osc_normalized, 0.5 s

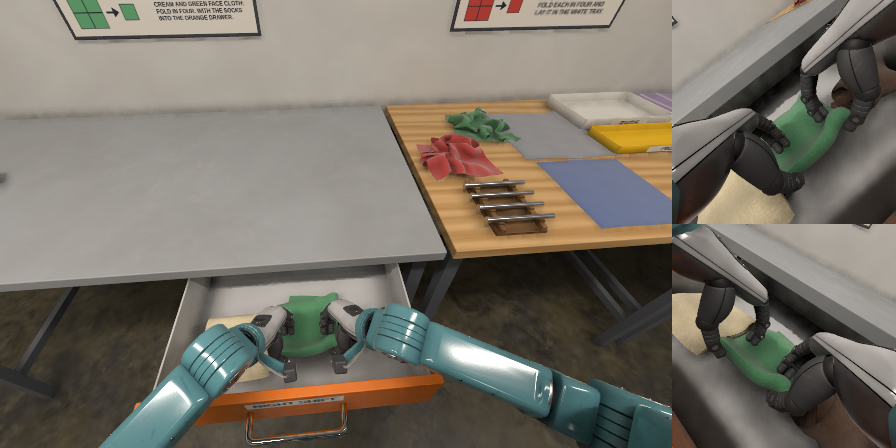R 412 -22 717, -11 29 -95, 97 25 -4, 31, tips 15 26 124, 21 72 125, 4 72 125. L 413 70 717, -6 -17 -98, -99 14 4, 43, tips 15 -18 124, 21 -76 125, 4 -75 125. Base. Head -6 46. Camera 172 -8 1305, 69 -7 -72, -10 -99 0

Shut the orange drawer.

[-0.016, 0.003, 0.064, 0.000, 0.000, 0.000, 0.35, 0.000, 0.000, 0.000, 0.000, 0.000, 0.000, 0.000, 0.000, 0.000, -0.007, 0.001, 0.063, 0.000, 0.000, 0.000, 0.11, 0.000, 0.000, 0.000, 0.000, 0.000, 0.000, 0.000, 0.000, 0.000, 0.000, 0.000, 0.000, 0.000, 0.000]
